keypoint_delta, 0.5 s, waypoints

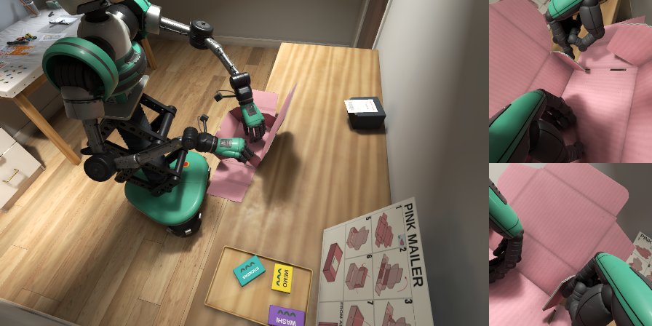R -30 735 603, 46 89 5, 89 -45 -11, 0, tips 21 44 80, 17 49 125, 6 44 74, -10 40 66, -22 39 60. L -23 774 743, -5 100 -2, -47 0 88, 30, tips 15 -24 124, 21 -70 125, 4 -70 125, -12 -71 122, -27 -72 109. Base. Camera 1591, -4 79 62, 100 6 0

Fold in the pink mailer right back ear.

R527531538519492483518488488t500500500i500499500m500500500r500501500l500500500 L503513500489499513499502493t499500501i500500500m500479505r500500500l500500500 B500500500
